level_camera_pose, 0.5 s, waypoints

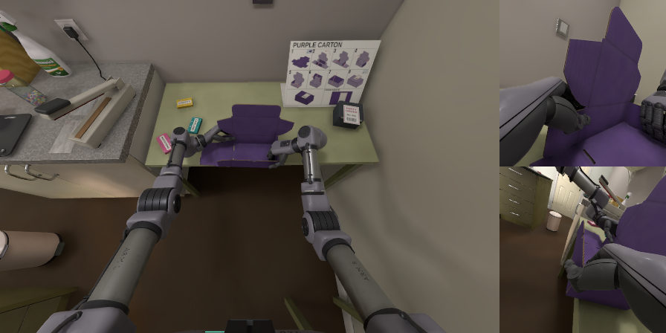R 111 713 341, -19 97 -15, -95 -15 26, 0, tips 58 59 103, 20 46 120, 5 45 121, -11 48 120, -30 54 110. L -78 675 455, 87 50 -1, -26 43 -86, 0, tips 17 -43 124, 21 -58 125, 5 -50 124, -11 -47 119, -29 -52 109. Base. Head 0 66. Camera 1511, 0 91 41, 100 0 0
R528678335481597485405485526000t500500500i500500500m500500500r500500500l500500500 L480669364587550499474543414000t500500500i500500500m500500500r500500500l500500500 B500500500 E500500

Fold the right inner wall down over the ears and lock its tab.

R528681336481597482405487528000t494516491i500501500m500505502r499506500l499504500 L481668364587550498473543414000t502466481i498524488m500509495
